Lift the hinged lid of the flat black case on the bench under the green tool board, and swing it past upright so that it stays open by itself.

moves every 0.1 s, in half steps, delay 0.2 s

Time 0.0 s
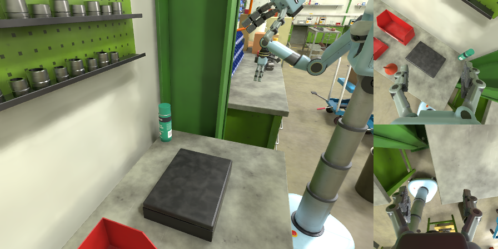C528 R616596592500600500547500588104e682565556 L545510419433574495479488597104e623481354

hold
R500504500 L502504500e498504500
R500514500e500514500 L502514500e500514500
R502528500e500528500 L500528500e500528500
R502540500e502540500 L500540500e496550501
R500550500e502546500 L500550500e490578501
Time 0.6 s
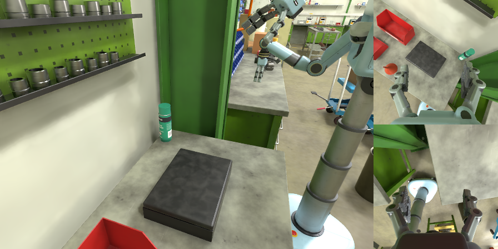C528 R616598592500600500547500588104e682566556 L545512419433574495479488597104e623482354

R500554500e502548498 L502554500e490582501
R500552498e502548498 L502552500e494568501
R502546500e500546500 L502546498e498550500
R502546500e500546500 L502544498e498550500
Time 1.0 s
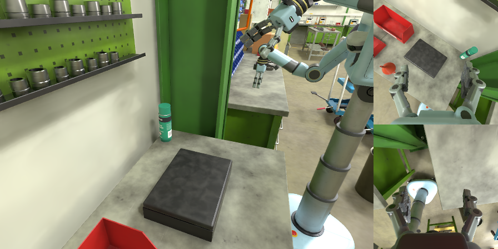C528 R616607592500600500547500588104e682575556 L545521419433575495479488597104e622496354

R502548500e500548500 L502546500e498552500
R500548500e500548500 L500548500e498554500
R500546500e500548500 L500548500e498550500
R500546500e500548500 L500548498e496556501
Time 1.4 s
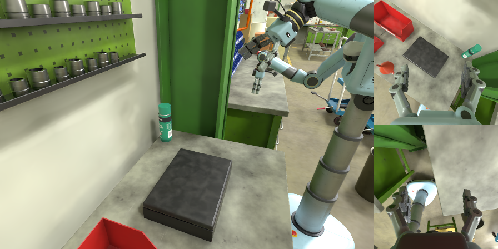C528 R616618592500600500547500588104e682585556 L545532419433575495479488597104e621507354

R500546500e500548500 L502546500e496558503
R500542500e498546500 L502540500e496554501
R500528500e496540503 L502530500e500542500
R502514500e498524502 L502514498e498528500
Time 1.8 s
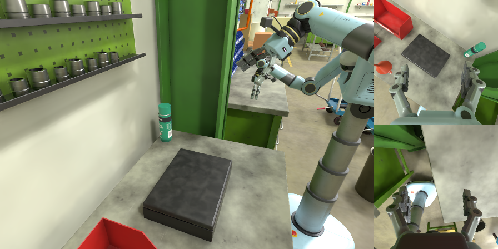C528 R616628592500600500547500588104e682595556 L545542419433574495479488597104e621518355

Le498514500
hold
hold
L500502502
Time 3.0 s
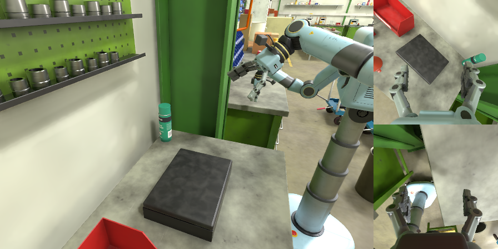C528 R616631592500600500547500588104e682600556 L538552417429570492465475590104e619527355

L453594470534460526500e506540501
L463606467536464527500e507546495
L475608463536466527500e516542496
L490616461536472525500
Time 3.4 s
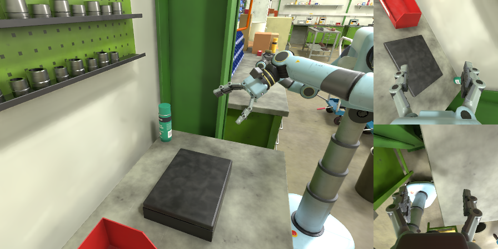C528 R616631592500600500547500588104e682600556 L528570412422561486448450569104e619535356

L505620461536478523500
L517618463533484520500
L531614465530488514500
L542608466530492510500
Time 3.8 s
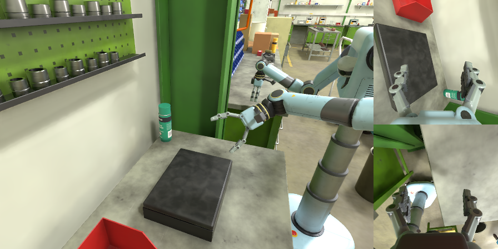C528 R616631592500600500547500588104e682600556 L526594404415550485449426544104e623543354

L548598469527496506500
L551586473522500501500
L549572477518500499500
L542556482514500498500
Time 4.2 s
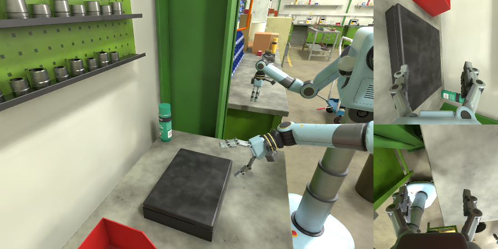C528 R616631592500600500547500588104e682600556 L534615397412546490453416526104e632551352

L531540488512500496500
L517520494
hold
L502500500
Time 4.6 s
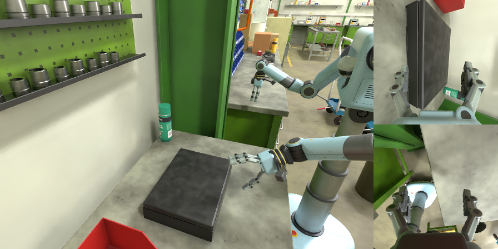C528 R616631592500600500547500588104e682600556 L542626394412548495452414518104e636552350

hold
hold
L497510496500500500460
L495520495500500500460
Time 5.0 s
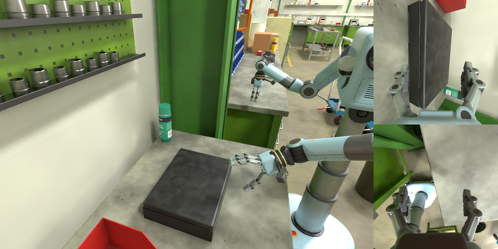C528 R616631592500600500547500588104e682600556 L542626394413548495452414518104e636551350

L490536489500500500460
L486548488500500500466
L480560489
L477564491
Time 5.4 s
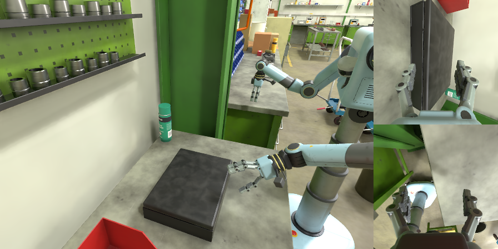C528 R616631592500600500547500588104e682600556 L540631392413549495451415518076e642560351

L475552497
L478536501
L488518502
L496506501
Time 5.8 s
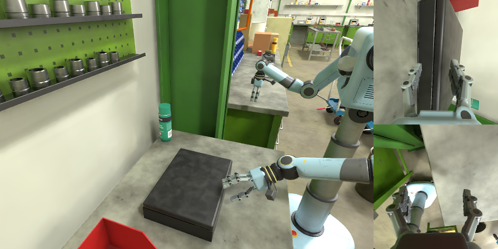C528 R616631592500600500547500588104e682600556 L536643391413549495451415518061e649579359

hold
hold
L471444508500500502500
L444396518
L448392519
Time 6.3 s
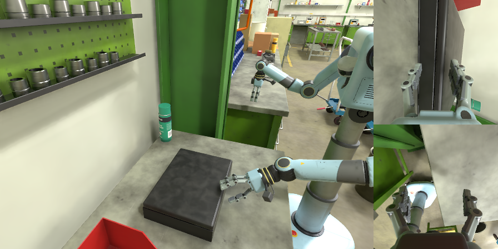C528 R616631592500600500547500588104e682600556 L534644391413549495451415518061e649582362

L471428512
L487462506
hold
hold
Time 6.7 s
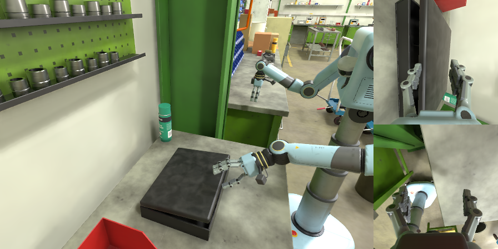C528 R616631592500600500547500588104e682600556 L527628393413549495451415518062e640571357

hold
L506498497
L516500496
L523510493502500502500
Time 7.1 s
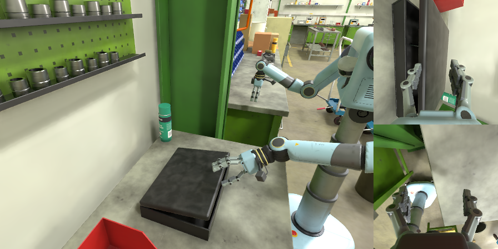C528 R616631592500600500547500588104e682600556 L526625393413549495451415518062e639569356

L523520495
L514522496
L502520500500502502500
L492516503
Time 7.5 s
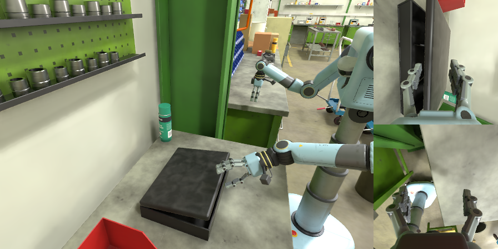C528 R616631592500600500547500588104e682600556 L530627393412548496452414517061e640566355

L487514506
L477514509
L471516510
L471516512
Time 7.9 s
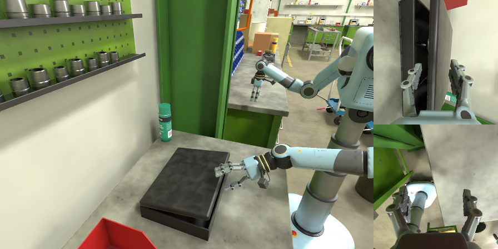C528 R616631592500600500547500588104e682600556 L528631393412547497453414518061e642573357

L475514512
L483510508
L489506506
L494502503
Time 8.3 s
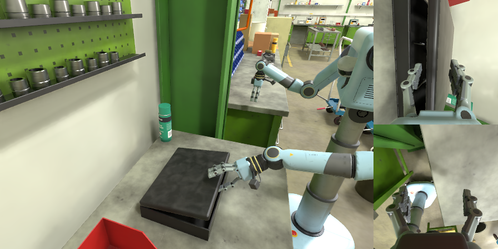C528 R616631592500600500547500588104e682600556 L522635395412547497453414517061e642582364

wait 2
L502500500
hold
L498488500
L492466503
L483436506
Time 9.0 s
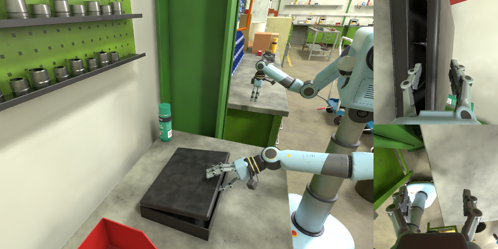C528 R616631592500600500547500588104e682600556 L521635396412547497453414518061e641584367

L473410512
L458392518500498500500
L446390522
L437392525501500504500
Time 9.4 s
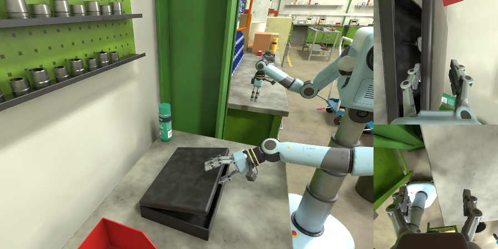C528 R616631592500600500547500588104e682600556 L519624397412548496452414517062e637577363

L431394528501500506500
L423402529501500506500
L418408532503500506500
L410418533503500508500
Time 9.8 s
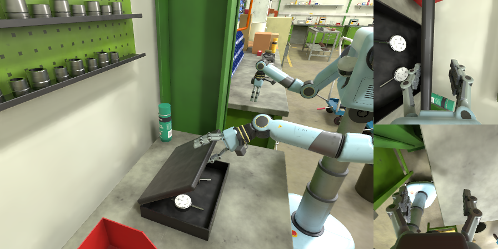C528 R616631592500600500547500588104e682600556 L507603401412547496453413517062e627573365

L404428536501500508500
L398446539501500508500
L393462541
L396478539501500506500
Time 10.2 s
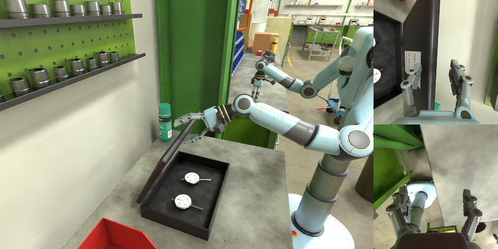C528 R616631592500600500547500588104e682600556 L489587408410544497456412516062e613579383

L406490537
L428500530
L448504521
L471504512
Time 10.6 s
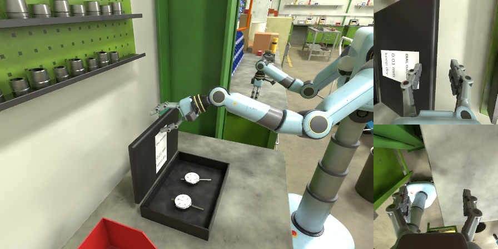C528 R616631592500600500547500588104e682600556 L469582415409542497458411515061e597575406

L489502506
hold
hold
L512494500500500500540
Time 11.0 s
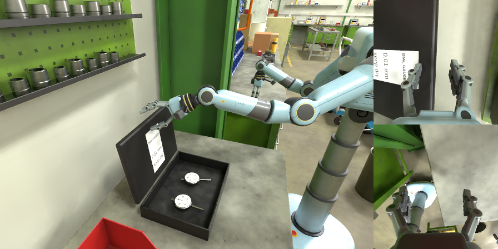C528 R616631592500600500547500588104e682600556 L461583418409542497458410515061e592570414

L529488502500500500540
L551478501500500500540
L569472500500500502536
L583470500
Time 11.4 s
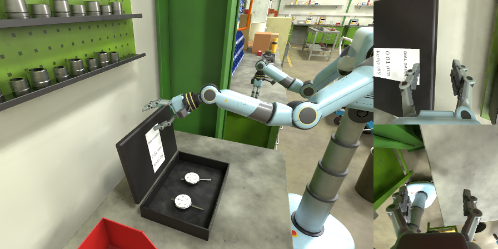C528 R616631592500600500547500588104e682600556 L465582419409542497458410515074e594572412

L587472502
L573478502
L553484503502500498500
L528492500
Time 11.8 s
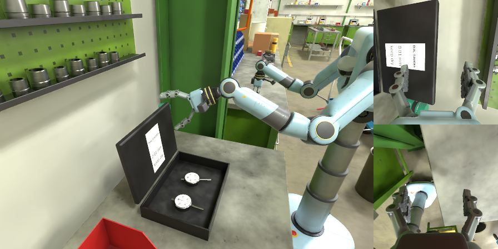C528 R616631592500600500547500588104e682600556 L481575419409540497460410515104e603580400

hold
hold
hold
hold
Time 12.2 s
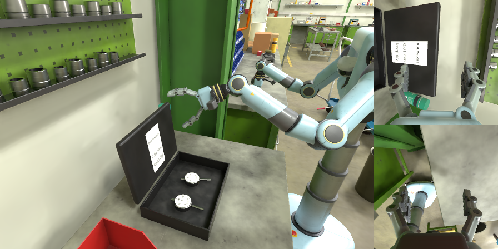C528 R616631592500600500547500588104e682600556 L486574420409541497459410515104e607581394

hold
hold
L502498498
hold
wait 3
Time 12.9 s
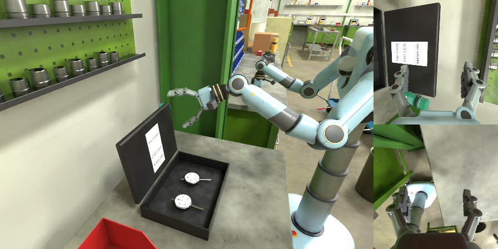C528 R616631592500600500547500588104e682600556 L486574419409541497459410515104e607580393

hold
hold
hold
hold
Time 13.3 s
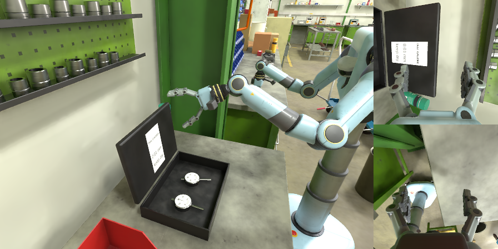C528 R616631592500600500547500588104e682600556 L486574419409542497459410515104e607580393

hold
hold
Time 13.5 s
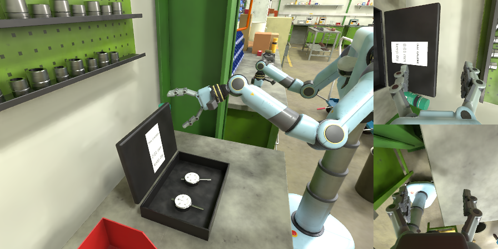C528 R616631592500600500547500588104e682600556 L486574419409542497459410515104e607580393

hold
hold
hold
hold
L500498500
done
